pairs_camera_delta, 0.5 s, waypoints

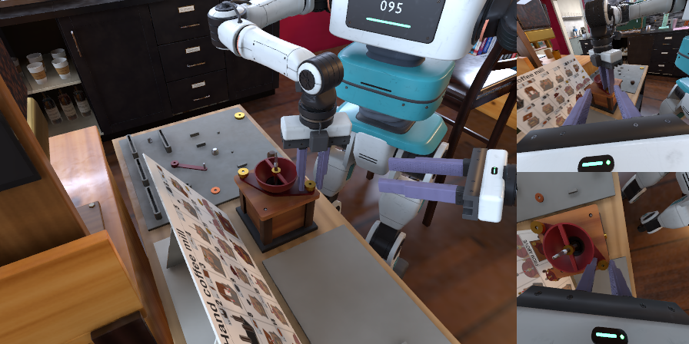R 115 24 758, 3 75 67, 100 -8 4, 29. L 238 5 613, -81 -9 58, 51 -58 64, 54. Base. Camera 1455, -3 -75 -66

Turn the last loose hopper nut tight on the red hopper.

R: position x=+0 y=+0 z=+0 rotation rx=+0.1 ry=+2.3 rz=+2.0 grip=-13 | L: position x=+0 y=+0 z=+0 | base forward=+0 left=+0 turn_left=+0.0
